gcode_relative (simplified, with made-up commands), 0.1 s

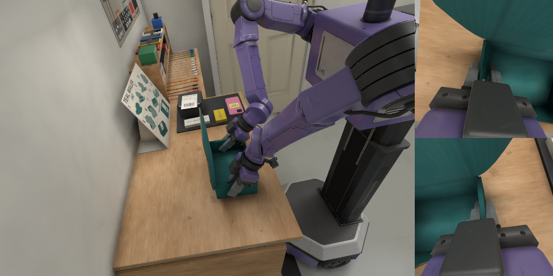R 500 -30 29, 69 -5 -72, -4 -100 3, 13. L 509 174 36, 50 0 -87, -5 -100 -3, 27. Base. Camera 552 579 642, 0 -74 -67, -98 13 -15

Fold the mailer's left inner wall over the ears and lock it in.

T1 G91 G1 X0.0 Y0.0 Z0.0 A0.0 B0.0 C0.0 S4.9
T2 G91 G1 X2.6 Y1.0 Z1.1 A0.2 B-3.4 C-0.2 S17.2
